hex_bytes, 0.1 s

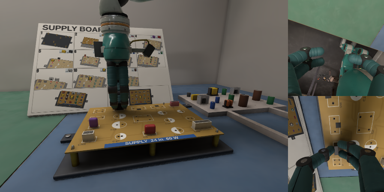R -59 94 302, 0 100 0, 18 0 -98, 5, tips 0 -11 145, 12 11 146, -12 12 146. L -355 -54 17, -1 100 0, 89 1 46, 43, tips 0 31 130, 12 -29 130, -12 -29 131. Base. Head -11 15. Camera 148, 0 26 97, 100 0 0

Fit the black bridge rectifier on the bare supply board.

800800800800800800F238007E980180081A800800814801800800800800800800A89800800800800800800800800800800800800800800
